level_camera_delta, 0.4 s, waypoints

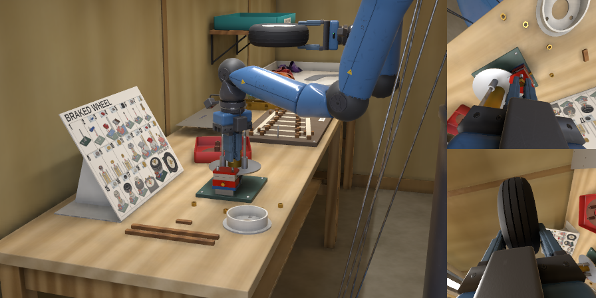R 263 155 1937, -99 0 16, 0 100 0, 68. L 22 433 1441, 0 100 0, -84 0 -55, 12. Camera 556, 0 28 96, 100 1 0

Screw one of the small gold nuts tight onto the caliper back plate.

R500497498501500503490 L501516498499500500488
